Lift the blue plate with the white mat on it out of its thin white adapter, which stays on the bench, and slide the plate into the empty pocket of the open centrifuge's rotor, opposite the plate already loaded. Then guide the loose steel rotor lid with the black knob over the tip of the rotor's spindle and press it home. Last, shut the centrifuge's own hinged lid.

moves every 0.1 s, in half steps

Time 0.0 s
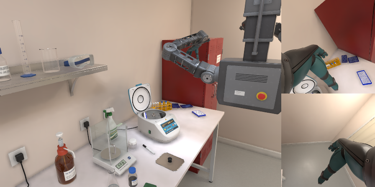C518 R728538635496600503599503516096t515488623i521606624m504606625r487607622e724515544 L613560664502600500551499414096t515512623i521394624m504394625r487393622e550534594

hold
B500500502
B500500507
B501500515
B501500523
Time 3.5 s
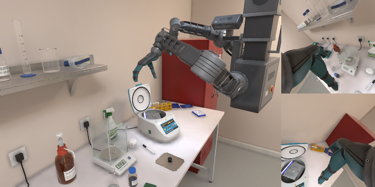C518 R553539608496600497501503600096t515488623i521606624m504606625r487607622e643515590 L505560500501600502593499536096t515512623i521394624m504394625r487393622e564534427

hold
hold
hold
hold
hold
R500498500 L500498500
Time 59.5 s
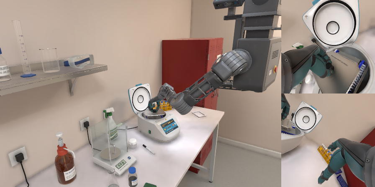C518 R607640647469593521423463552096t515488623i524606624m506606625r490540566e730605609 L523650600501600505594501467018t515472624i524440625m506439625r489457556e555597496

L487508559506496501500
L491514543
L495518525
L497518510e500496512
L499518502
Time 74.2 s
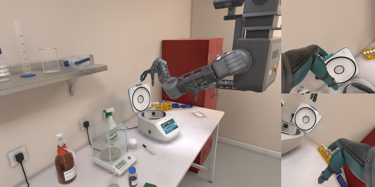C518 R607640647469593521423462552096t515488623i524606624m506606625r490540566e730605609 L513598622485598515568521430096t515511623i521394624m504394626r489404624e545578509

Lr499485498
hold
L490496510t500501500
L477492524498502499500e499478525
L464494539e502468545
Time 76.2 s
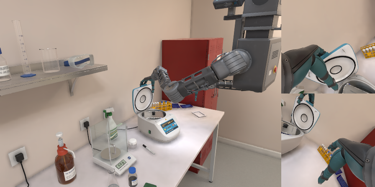C518 R606640648469593521423462552096t515488623i524606624m506606625r490540566e730606609 L513612622483597518567524430096t515512623i521391623m504392625r488393621e547583506

L566520434502500501500i500507503m500502500
L564528433502500501500
L563534435i500507502m500503500r499501501
L562540436498500499500i500506502m500501500
L558544439499502502500
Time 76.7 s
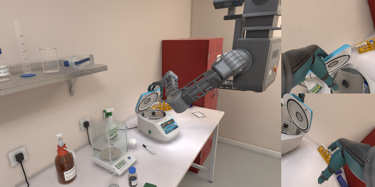C518 R606640648469593521423462552096t515488623i524606624m506606625r490540566e730605609 L530618605481596521566528431096t515512623i521398626m504394625r487393622e549591488

L557550441e510516439
L553554445500500500500i500499500
L550556450500500500500
L548562454500500500500i500498499
L542566455502500501500i500499500
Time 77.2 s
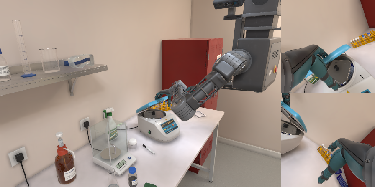C518 R607640648469593521423462552096t515488623i524606624m506606625r490540566e730606609 L542632591479595522566530431096t515512623i521396625m504394625r487393622e553596474

L538570462
L533572466e521514468
L525564473e516510477
L516552479
L512540486i500499500
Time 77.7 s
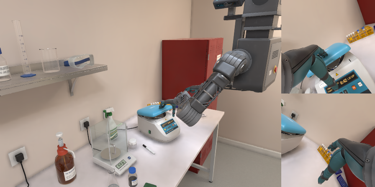C518 R607640648469593521423462552096t515488623i524606624m506606625r490540566e730606609 L549648584479595523566531431096t515512623i521395624m504394625r487393622e558600466

L509534492
L507530495
L506528494
L505522496
L502518497
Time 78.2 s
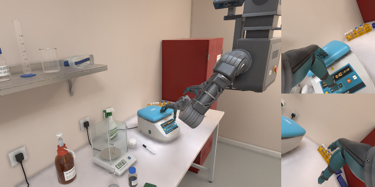C518 R607640647469593521423462552096t515488623i524606624m506606625r490540566e730606609 L551655582479595523566531431096t515512623i521395625m504393625r487393622e561602465

L501516498
L501520498
L501524498
L502526497
L502528497m501504502
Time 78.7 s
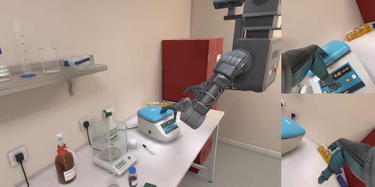C518 R606640647469593521423462552096t515488623i524606624m506606625r490540566e730606609 L551658582477594524565533432096t515512623i521394624m504390624r487393622e563603464

L499528497
Lm501505502
L501518498m500506503
Li501500500m500508503
hold
Lm501509503
L499512497m501510503
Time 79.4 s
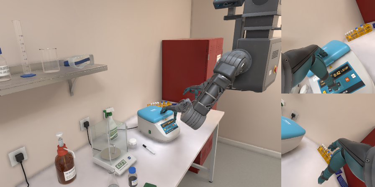C518 R606640647469593521423462552096t515488623i524606624m506606625r490540566e730606609 L551658582476594525565535432096t515513623i521394624m504390624r487393622e563604464

L501504498m501511503
L501484498e482486503
L504464498m500511502
L506438494
L510422487500500500500m499496498
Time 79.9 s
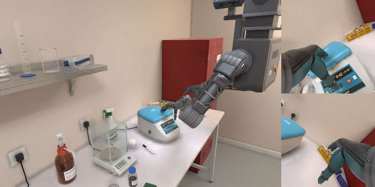C518 R607640648469593521423462552096t515488623i524606624m506606625r490540566e730606609 L552651582478595523566532431096t515513623i521396625m504401627r487393622e560601464

L517418482m500493498
L522422478501500503500
L520438481502500504500e487482486
L513460485m500499500
L507480492
